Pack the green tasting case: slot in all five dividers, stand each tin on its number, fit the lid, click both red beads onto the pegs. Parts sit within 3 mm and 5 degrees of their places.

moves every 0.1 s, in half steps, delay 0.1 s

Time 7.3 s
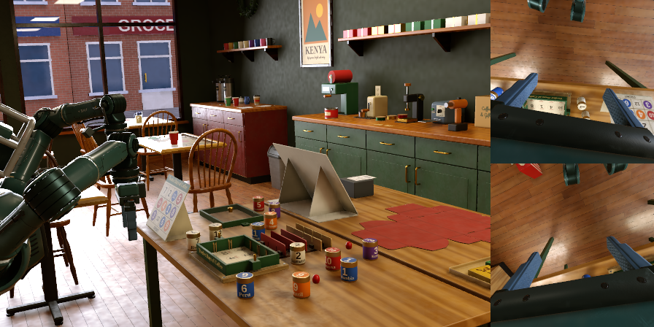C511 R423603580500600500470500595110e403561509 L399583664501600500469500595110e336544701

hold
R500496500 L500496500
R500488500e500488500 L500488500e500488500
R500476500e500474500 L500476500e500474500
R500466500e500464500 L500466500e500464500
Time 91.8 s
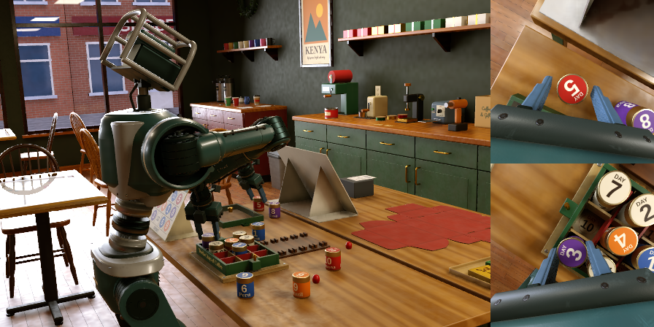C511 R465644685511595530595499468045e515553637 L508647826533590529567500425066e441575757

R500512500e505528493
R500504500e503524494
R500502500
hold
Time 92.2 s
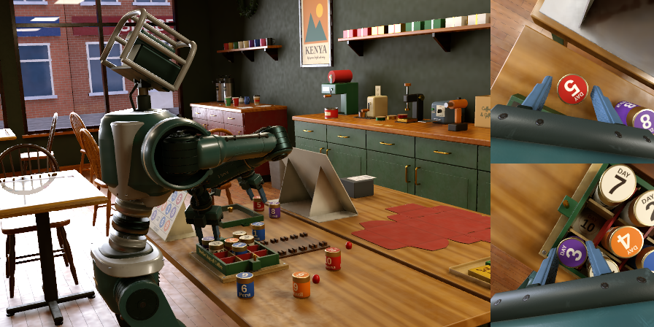C511 R465646685512595530595498468045e517560635 L508647825533590530567500425066e441575756

hold
R500502500500500500515 L500500500500500500476
hold
hold
hold
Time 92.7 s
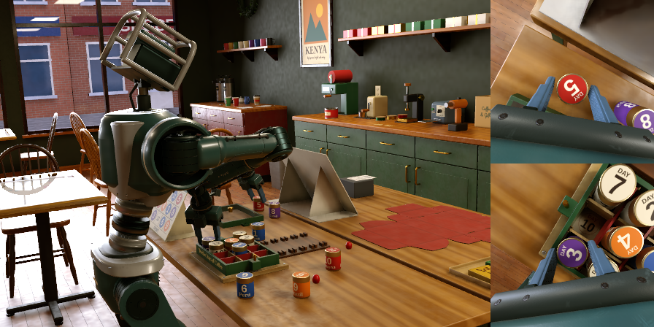C511 R465646685512595530595499468051e517560635 L508647825533590530567500425057e441575756

hold
R500500500
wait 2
R502476500500500500506 L501478496
R506452497500496500500 L500456488500502500500
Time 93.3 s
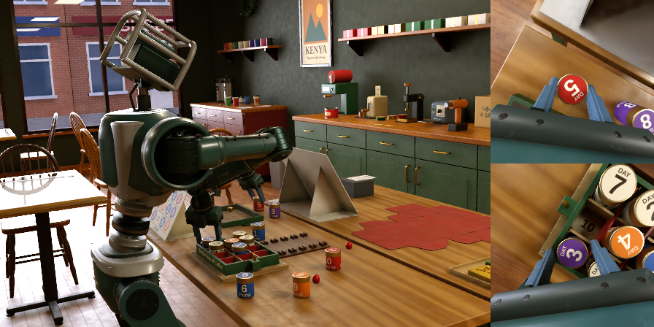C511 R465646685512595530595499468060e517560635 L508647825533590530567500425046e441575756

R517444492500486500500 L498446468498508500500
R528448484500476500500 L499450444498514500500
R543456476500468500500e533446441 L502452425500516500500
R559470470500464500500e537450425 L502458407500518500500
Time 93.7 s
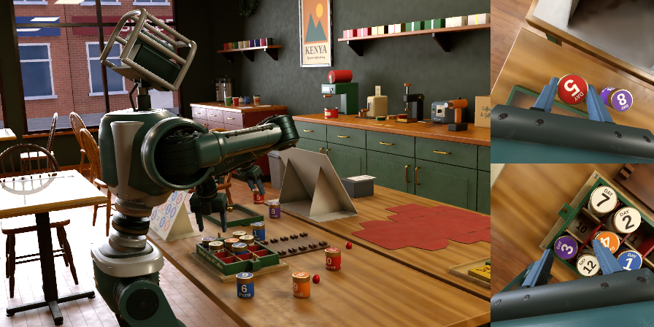C511 R470634683508595531598499480066e521552629 L508636817534590527561500421046e430566763

R570484465500462502500e541460408 L501466395498520500500
R576494462500462502500e534470407 L502474391498522500500
R575500460502462500500e525472410 L504480389498522500500
R571502457502462500500 L501484387498520500500
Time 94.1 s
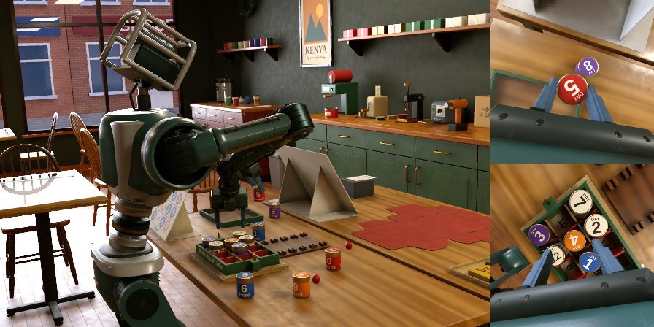C511 R485631675498595532600499508066e529542611 L508629794538590522549500413046e418558766

R566500451500462500500 L502486389500520500500
R565498445500462500500 L504488389500522500500
R556500436500460498500 L501492387498522500500
R545500428500460498500e504516403 L501492387498520500500e510486501
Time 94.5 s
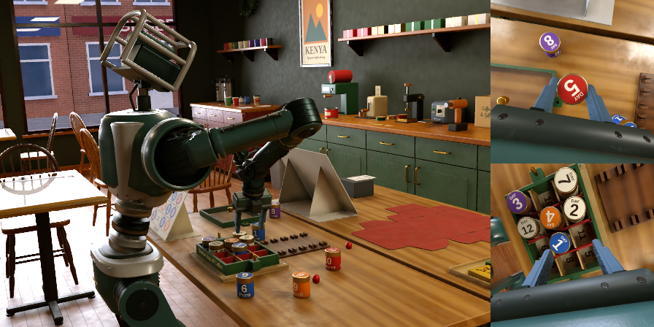C511 R500631663489595530593500536066e532538591 L509626770541590516535501406046e414557767

R530500421500460500500e499528397 L502494389500520500500e518484498
R517500415500460500500e492536392 L502494389500520500500
R505500413500460498500e483532401 L500496389498520500500
R493500412500462498500e476534404 L502496389498520500500
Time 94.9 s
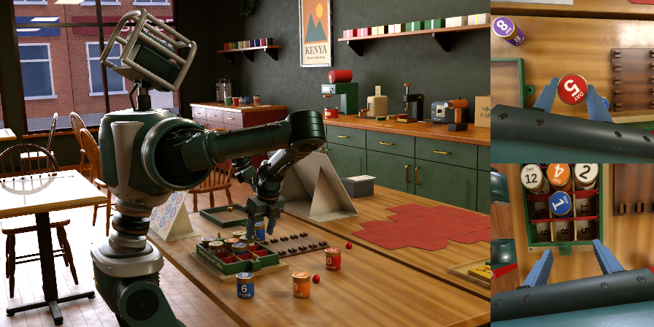C511 R505631645481595525579500561066e531543569 L509625746543590510521501402046e417555766

R483500414500462498500e470526409 L502498389500520500500
R475500415500460498500e465526418 L501498387500520500500
R471502415500460500500e459526421 L500500389500520500500
R471502415500462500500e452528422 L500500391500520500500
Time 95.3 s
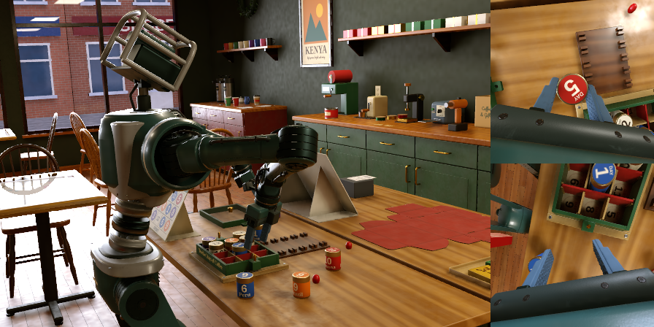C511 R500631626475595519558499581066e524550549 L509624722544590503506501400046e426554764

R471506417500464498500e446532426 L500498391500520500500
R471510419498466498500 L500500389498520500500
R478518436498474500500 L500500389498520500500
R487526465 L500500389500520500500
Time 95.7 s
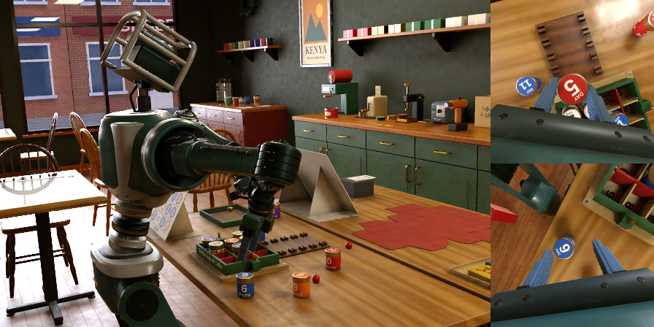C511 R494633608471595511535500594066e513556532 L509624697544590496491500400046e440555759

R494528487e491516493 L500500389500522500500e580504449
R499522496 L502500391500520500500e577502444
R500514500 L501502395500518500500e575506438
L499502399498516500500e564508437
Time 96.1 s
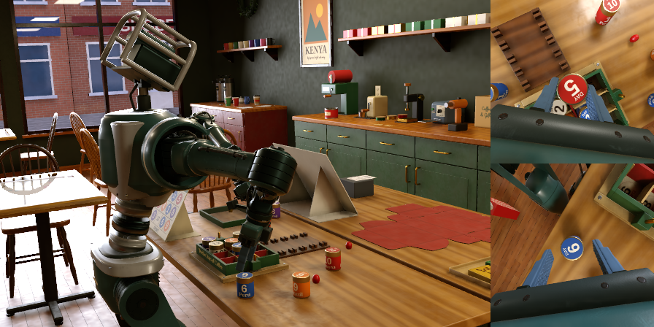C511 R493638605471595510532500595066e510559529 L509624673543590490476501403046e457557748

L500506421498512500500
R500500500 L500512454
L499516480
R500500500 L499516496
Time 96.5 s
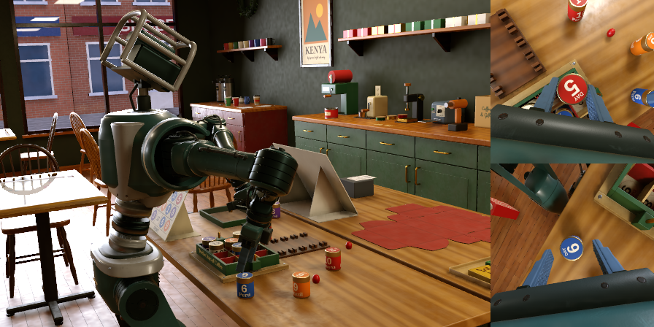C511 R493638605471595510533500595066e510559529 L509626659542590487469500405046e468559737

L500512500
hold
hold
hold
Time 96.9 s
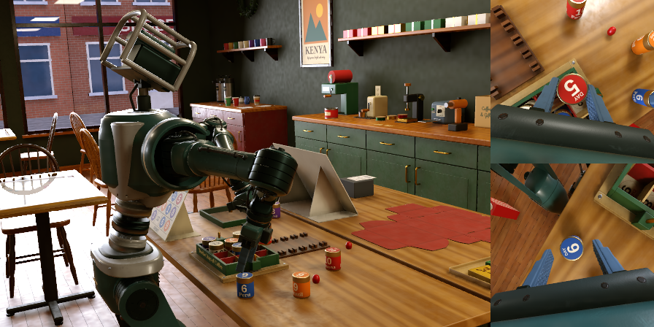C511 R493638605471595510533500595066e510559529 L509629659542590487469500405046e469561737

R500514498 L498512500502502498500
R499530496 L498528500
R498538496 L498544498
R499538496502500500500e501518504 L500554500
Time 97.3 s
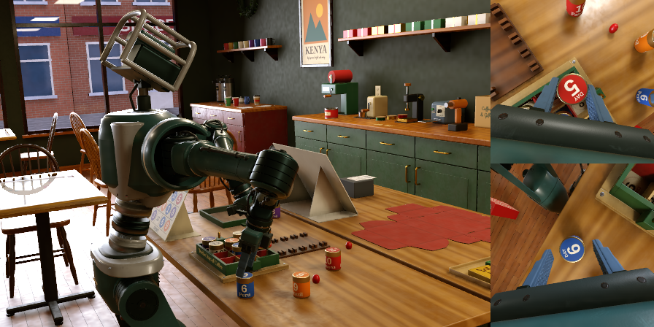C511 R493643604471595510532500595066e510560530 L509633659543590487469501405046e469563736

R500530498e501516504 L500554500500500498500
R500518500e502508504 L500544500
R500508500e500506502 L498532498
Re500500500 L498522500
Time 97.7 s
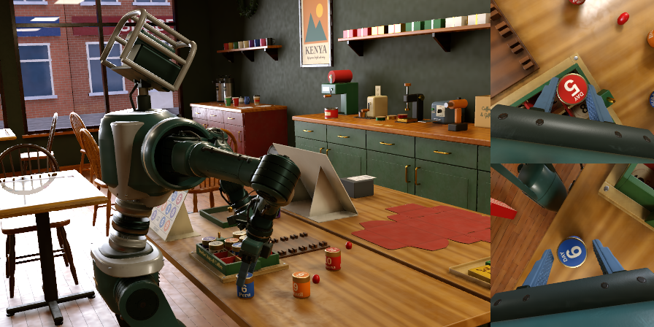C511 R493648604471595510532500595066e511563531 L509643659543589487469501405046e468570735

L500512500
L500506500
hold
hold
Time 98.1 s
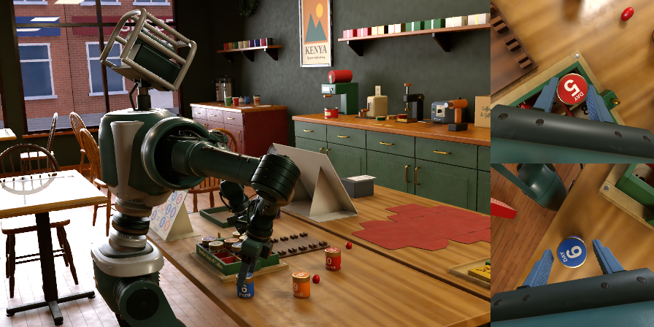C511 R493648604471595511532499595066e511563531 L509646659543589487469501405046e468572735

R500500500500500500476 L500500500500500500514
hold
hold
hold
hold
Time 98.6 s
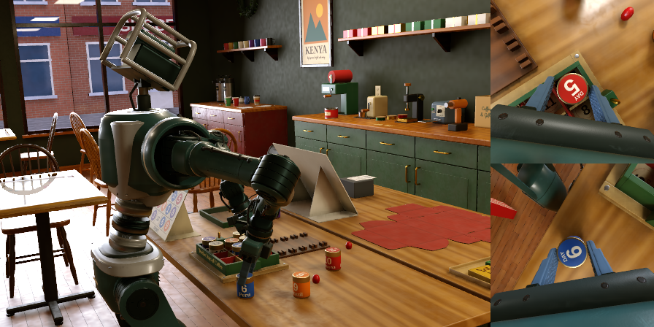C511 R493648604471595510532499595046e511563531 L509646659543589487469501405060e468572735

hold
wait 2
R500478500 L500476502500500500506
R500454502 L501452510500498502500
R503428506 L504438534500496502500e487448528
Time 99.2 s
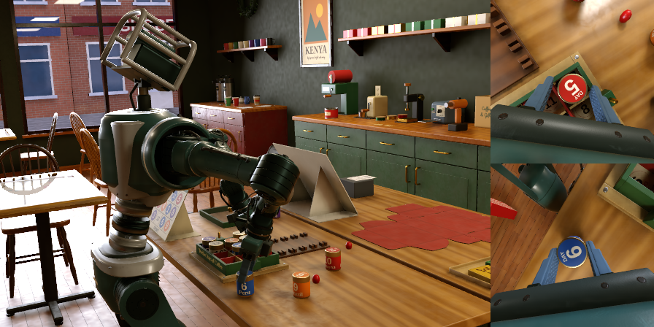C511 R493647604471595511532500595045e510562530 L509644659543589487469501405061e468571735

R506412513 L506438564500494502500e469442544
R514416530 L509456588501494504500e451452557
R519432550498498500500 L509480602501494504500e438466563
R522462574 L512496607501496504500
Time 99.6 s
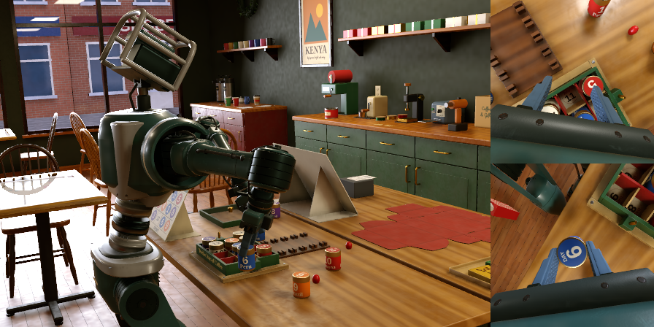C511 R495628609471595511533499595045e509558529 L510631674542590489473501404066e462560744

R516486591 L512500609501494504500
R496498597 L512500609502494504500
R476500596e559494613 L510500608502494504500
R461500592e549492611 L510502608501494504500
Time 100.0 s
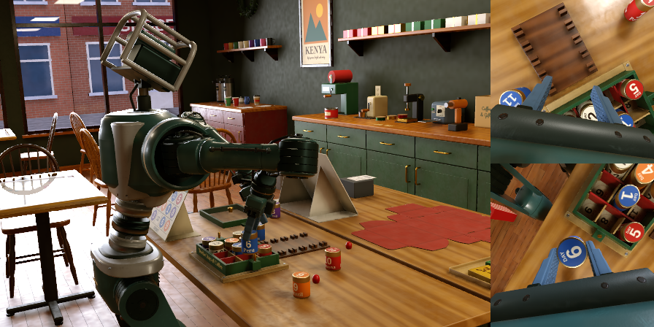C511 R497624626471595509532500595045e524555548 L512631695540591491476501403066e447557756

R451500587e537496614 L512502607500494502500
R442500584 L512500607500494502500
R442500580 L512500607501494504500
R445500574 L512500607501494504500e471496510
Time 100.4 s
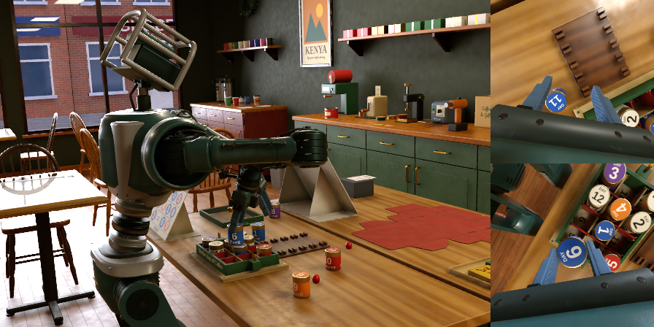C511 R485625648471595510532500595045e533555574 L515631721538592493481500402066e435555761

R452502563 L512500607502494504500e477496507
R469508540 L510500608502494502500e479502507
R486514518500500502500 L510500608500494502500e485508506
R499516504 L512500607501494504500e494506501
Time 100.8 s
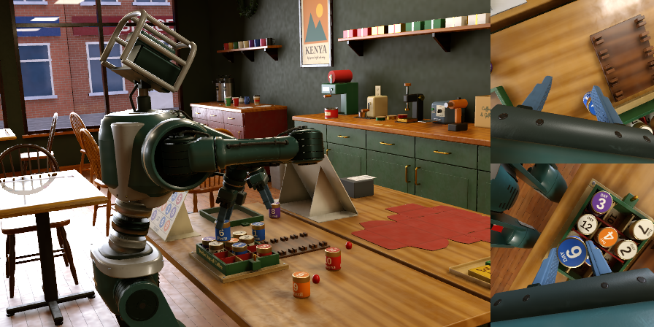C511 R477625659471595510532499595045e534557593 L517631742536593495485500401066e429555764

R500516500 L512502607502494504500e504510499
L512502607502494504500e510512497
R500502500 L512500607500494502500e517512494
L510504608500494502500
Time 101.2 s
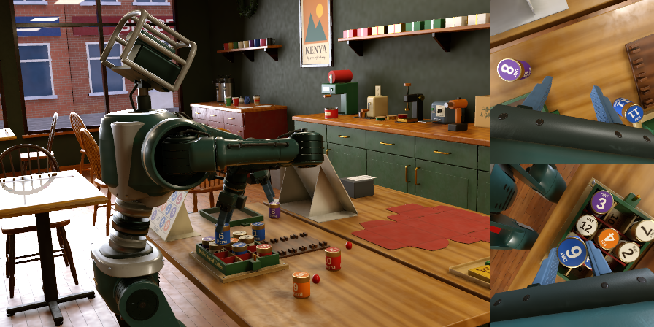C511 R476628660471595510532500595045e534558594 L520631768533594497490500400066e430557763

L512506607501496504500
L511508601502496504500
L512510589502496502500
L506516560
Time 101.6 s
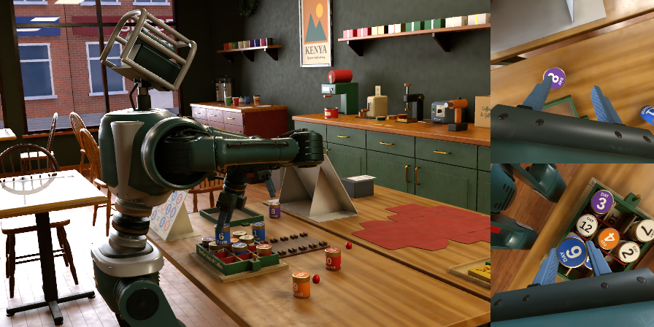C511 R477629660471595510532500595045e534558594 L522633790531595498493500400066e438562760

L502522530
L502522512
L501518504
hold
